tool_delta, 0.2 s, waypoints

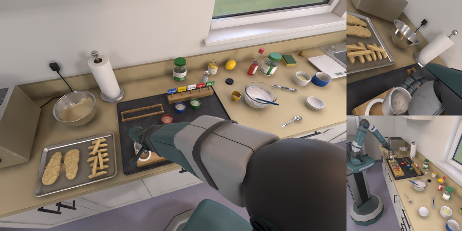R -133 617 291, 0 100 0, -65 0 76, 49, tips 15 13 125, 24 77 125, 6 77 125. Base. Head 40 55. Camera 738, 0 82 58, 100 0 0

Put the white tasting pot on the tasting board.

R501500536500500501486t500511499i499496500m500494499 B500500500 E499500
